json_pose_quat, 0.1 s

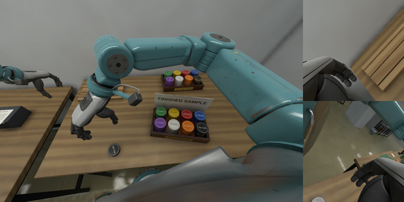R 319 76 212, 0 -1 -100, -21 98 -1, 68, tips 15 5 124, 21 89 125, 4 89 125. L 657 316 143, 0 0 -100, -92 38 0, 65, tips 15 -7 125, 22 -87 125, 4 -86 125. Base. Head -20 51. Camera 140 -26 514, 58 -22 -78, -35 -94 0
{"right": {"position": [0.319, 0.076, 0.212], "rotation": [0.001, -0.104, 0.995, -0.004], "gripper": 0.068, "thumb": [0.015, 0.005, 0.124], "index": [0.021, 0.089, 0.125], "middle": [0.004, 0.089, 0.125]}, "left": {"position": [0.657, 0.316, 0.143], "rotation": [0.002, 0.556, -0.831, 0.001], "gripper": 0.065, "thumb": [0.015, -0.007, 0.125], "index": [0.022, -0.087, 0.125], "middle": [0.004, -0.086, 0.125]}, "base": [0.000, 0.000, 0.000], "head": [-0.352, 0.898]}

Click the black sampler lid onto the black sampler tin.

{"right": {"position": [0.307, 0.096, 0.176], "rotation": [-0.003, -0.129, 0.992, -0.001], "gripper": 0.069}}
